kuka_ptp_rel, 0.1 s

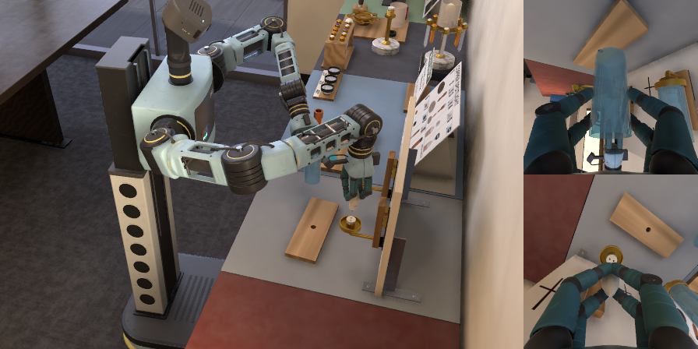R joints 108 32 -97 73 103 -97 -72, 559 -185 997, 1 -1 -100, -38 92 -1, 0, tips 19 -4 130, 19 6 131, -19 4 130, -19 -5 130. L joints 100 60 -107 134 -113 28 116, 431 22 943, 39 -72 -58, 88 48 0, 42, tips 19 29 130, 19 -29 130, -19 -24 130, -19 24 130. Torso joints 615. Base. Camera 526 -1338 1950, -14 77 -62, 98 18 0

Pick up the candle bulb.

R: PTP_REL {A1 -0.62, A2 0.53, A3 -0.03, A4 0.97, A5 -0.36, A6 0.94, A7 0.70}
L: GRIP(27.1)
